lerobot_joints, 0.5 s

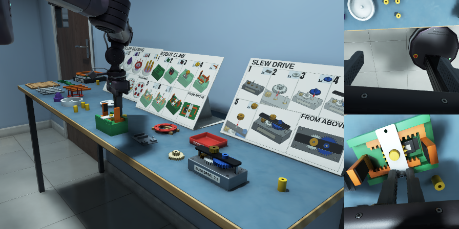R joints 71 -4 -94 61 -78 -16 157, 459 78 69, 0 0 -100, 4 100 0, 13. L joints 9 128 2 125 -75 37 128, 348 376 383, 0 0 -100, 0 -100 0, 110. Torso joints 811. Base. Camera 82 -943 375, 49 82 -29, 86 -51 0
{"right_j1.pos": 70.9, "right_j2.pos": -4.3, "right_j3.pos": -94.2, "right_j4.pos": 61.3, "right_j5.pos": -78.2, "right_j6.pos": -15.6, "right_j7.pos": 157.2, "right_grip.pos": 12, "left_j1.pos": 8.7, "left_j2.pos": 128.2, "left_j3.pos": 2.4, "left_j4.pos": 125.1, "left_j5.pos": -75.3, "left_j6.pos": 37.2, "left_j7.pos": 127.9, "left_grip.pos": 100, "t1.pos": 811.0, "forward.pos": 0.0, "left.pos": 0.0, "turn_left.pos": 0.0}

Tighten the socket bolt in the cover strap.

{"right_j1.pos": 74.9, "right_j2.pos": -4.6, "right_j3.pos": -100.5, "right_j4.pos": 63.4, "right_j5.pos": -75.1, "right_j6.pos": -9.6, "right_j7.pos": 117.5, "right_grip.pos": 12, "left_j1.pos": 8.7, "left_j2.pos": 128.2, "left_j3.pos": 2.4, "left_j4.pos": 125.1, "left_j5.pos": -75.3, "left_j6.pos": 37.2, "left_j7.pos": 127.9, "left_grip.pos": 100, "t1.pos": 811.1, "forward.pos": 0.0, "left.pos": 0.0, "turn_left.pos": 0.0}
